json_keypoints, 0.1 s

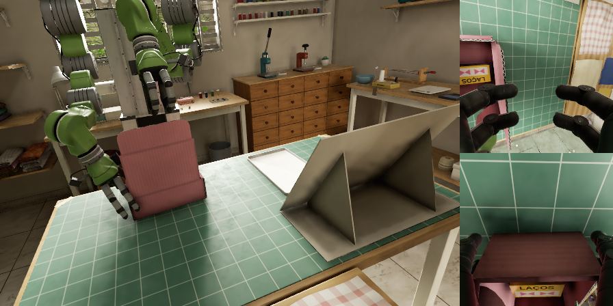R 493 -75 42, -5 34 -94, -99 -14 0, 126, tips 19 -74 147, 18 74 146, -18 80 144, -18 -76 145. L 567 75 293, 42 7 -91, 90 13 42, 40, tips 18 28 131, 18 -28 131, -18 -28 130, -18 28 130. Base. Camera 1206 88 453, -89 19 -41, 25 96 -9
{"right": {"points": [498.7, -116.7, 154.8, 565.1, -64.9, 42.4, 420.6, -86.0, 42.2], "thumb": [18.7, -74.2, 146.8], "index": [18.4, 74.4, 146.5], "middle": [-18.4, 79.7, 143.7], "ring": [-18.4, -75.9, 145.4]}, "left": {"points": [516.4, 67.4, 402.2, 593.5, 79.4, 306.2, 539.8, 71.5, 280.8], "thumb": [18.3, 28.0, 130.7], "index": [18.4, -27.9, 130.6], "middle": [-18.4, -27.8, 130.2], "ring": [-18.4, 28.0, 130.4]}, "base": [0.0, 0.0, 0.000]}

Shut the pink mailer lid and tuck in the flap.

{"right": {"points": [495.0, -116.3, 144.6, 562.6, -65.5, 32.4, 418.0, -86.4, 31.0], "thumb": [18.7, -74.4, 147.0], "index": [18.4, 73.5, 146.4], "middle": [-18.4, 33.8, 153.7], "ring": [-18.4, -36.6, 154.4]}, "left": {"points": [519.9, 66.8, 387.6, 596.9, 78.9, 291.6, 543.0, 71.0, 266.1], "thumb": [18.3, 28.3, 130.8], "index": [18.4, -28.0, 130.5], "middle": [-18.4, -27.7, 130.1], "ring": [-18.4, 27.9, 130.5]}}
